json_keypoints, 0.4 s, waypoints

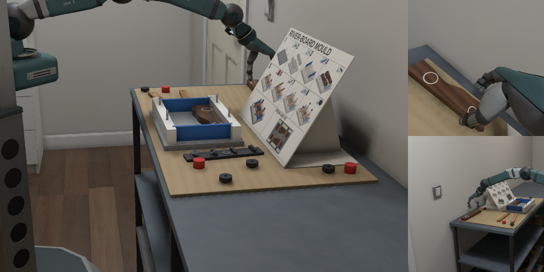R 603 -570 948, 0 -2 -100, 69 -73 1, 67, tips 15 6 125, 21 88 125, 4 87 125. Base. Camera -1071 -1477 1405, 78 53 -34, 57 -82 2
{"arm": {"points": [603.6, -568.4, 1067.6, 573.6, -538.6, 947.2, 633.4, -601.8, 948.1], "thumb": [14.9, 5.7, 124.6], "index": [21.1, 88.0, 125.1], "middle": [3.9, 87.4, 125.4]}, "base": [0.0, 0.0, 0.000]}

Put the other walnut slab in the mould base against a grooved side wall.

{"arm": {"points": [621.5, -566.6, 1065.5, 591.2, -536.0, 945.3, 651.5, -598.7, 945.6], "thumb": [15.0, 5.7, 124.7], "index": [21.1, 88.2, 125.1], "middle": [3.9, 87.4, 125.3]}}
